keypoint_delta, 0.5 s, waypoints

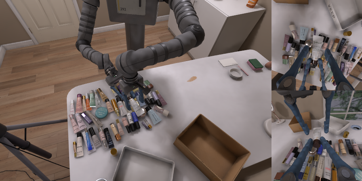R -43 657 426, 57 42 -71, -78 0 -63, 27. L -15 635 384, 8 99 -13, -83 0 -55, 62. Camera 818, -1 81 59, 100 2 0

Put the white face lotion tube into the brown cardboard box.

R500500500479500483522500517 L497526504509498488509498488
